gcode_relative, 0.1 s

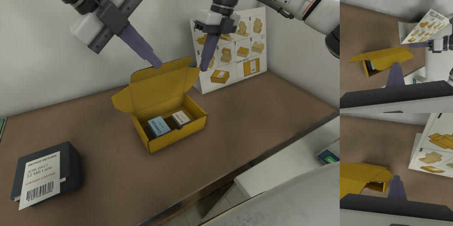R 544 -329 160, -1 17 -99, 12 -98 -17, 0. L 473 -132 256, 8 -59 -80, 9 -80 60, 0. Base. Camera 140 -30 440, 63 -27 -73, -39 -92 0

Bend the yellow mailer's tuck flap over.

T1 G91 G1 X0.0 Y0.0 Z0.0 A0.0 B0.0 C0.0 S0.1
T2 G91 G1 X-1.9 Y-0.4 Z-7.6
